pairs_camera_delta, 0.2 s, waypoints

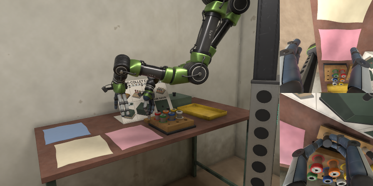R 61 128 1380, 4 98 20, 55 -19 82, 14, tips 0 -16 144, 12 16 146, -12 16 146. L -97 84 1017, 4 98 20, -40 -16 90, 126, tips 0 75 145, 12 -74 147, -12 -74 147. Base. Camera 474, -4 -98 -20

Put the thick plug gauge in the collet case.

R: position x=+0 y=-14 z=-3 rotation rx=+0.0 ry=+0.0 rz=+0.1 grip=-14 thumb thumb_x=+0 thumb_y=+10 thumb_z=-4 index index_x=+0 index_y=-9 index_z=-3 middle middle_x=+0 middle_y=-8 middle_z=-3 | L: position x=+0 y=+0 z=+0 | base forward=+0 left=+0 turn_left=+0.0
